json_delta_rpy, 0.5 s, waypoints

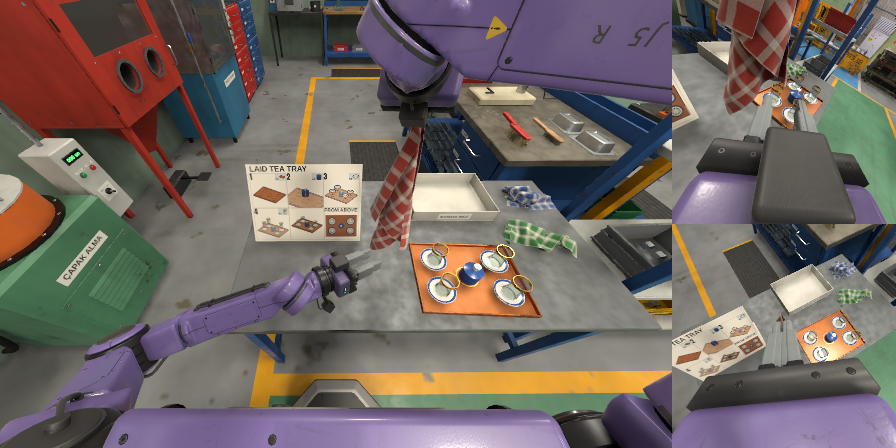R 511 -142 1374, 67 -38 -64, -39 -91 13, 2. L 424 -88 1048, 48 -87 -14, -85 -50 18, 33. Base. Head 0 50. Camera 127 0 1542, 64 0 -77, 0 -100 0

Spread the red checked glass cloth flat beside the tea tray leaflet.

{"right": {"position": {"x": 0.0, "y": -0.3, "z": -0.1}, "rotation": {"roll": 0.0, "pitch": 0.1, "yaw": 0.0}}, "left": {"position": {"x": 18.0, "y": -36.2, "z": 1.4}, "rotation": {"roll": -1.8, "pitch": 4.0, "yaw": -8.1}, "grip": 0.32}}
